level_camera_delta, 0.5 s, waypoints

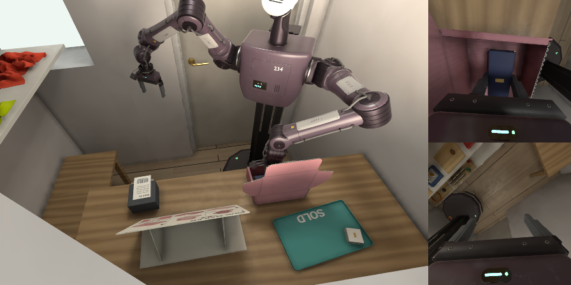R -345 689 961, 0 100 0, -92 0 40, 110. L 215 886 541, 0 100 0, -13 0 99, 48. Base. Camera 946, -3 75 66, 100 4 0

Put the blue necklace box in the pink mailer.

R501499500500500500500 L502526499499500500511 B500500500
